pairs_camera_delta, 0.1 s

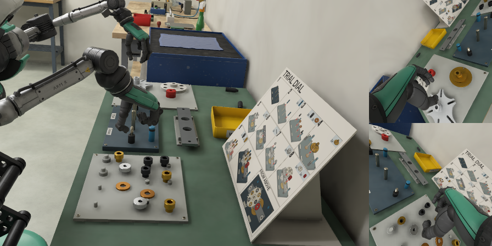R -114 15 929, -11 87 48, 85 -17 49, 32, tips 16 13 114, 16 77 108, 6 43 74, -9 40 66, -22 39 59. L -187 -254 1459, -9 91 40, -93 -22 31, 35, tips 15 -21 124, 23 -72 125, 6 -72 125, -10 -40 66, -21 -39 60. Base. Camera 505, 9 -91 -40

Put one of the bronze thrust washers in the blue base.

R: position x=+11 y=+22 z=-31 rotation rx=+0.0 ry=+0.1 rz=-0.3 grip=-8 thumb thumb_x=-1 thumb_y=+5 thumb_z=-4 index index_x=+0 index_y=-5 index_z=-1 middle middle_x=+0 middle_y=+0 middle_z=+0 ring ring_x=+0 ring_y=+0 ring_z=+0 little little_x=+0 little_y=+0 little_z=-1 | L: position x=+0 y=+0 z=+0 grip=+1 thumb thumb_x=+0 thumb_y=+0 thumb_z=+0 index index_x=+0 index_y=+0 index_z=+0 middle middle_x=+0 middle_y=+0 middle_z=+0 ring ring_x=+0 ring_y=+0 ring_z=+1 little little_x=+0 little_y=+0 little_z=+0 | base forward=+0 left=+0 turn_left=+0.0
